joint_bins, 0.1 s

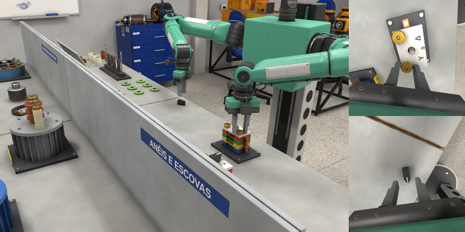R joints 112 77 -124 137 -96 78 128, 381 -335 68, 0 0 -100, -93 -37 0, 38. L joints 104 39 -110 104 -82 77 -61, 574 173 108, 1 0 -100, -83 55 -1, 30. Torso joints 566. Base. Camera 1447 793 622, -61 -68 -40, -74 67 1

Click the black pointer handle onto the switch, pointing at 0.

128 128 128 128 127 128 128 87 129 128 127 128 129 127 170 70 129 128 128 128
